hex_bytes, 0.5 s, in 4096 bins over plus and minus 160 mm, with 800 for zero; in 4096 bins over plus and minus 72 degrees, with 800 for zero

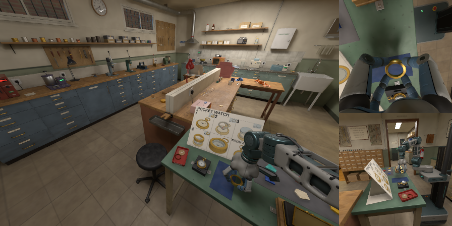R 330 567 304, 0 100 0, -100 0 4, 50, tips 0 -35 157, 35 0 157, 0 35 157, -34 0 157. Base. Camera 658, 0 52 85, 100 0 0

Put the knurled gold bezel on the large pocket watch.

41CC6B8028087FB330C74800800800800800800800800800800800800800800800
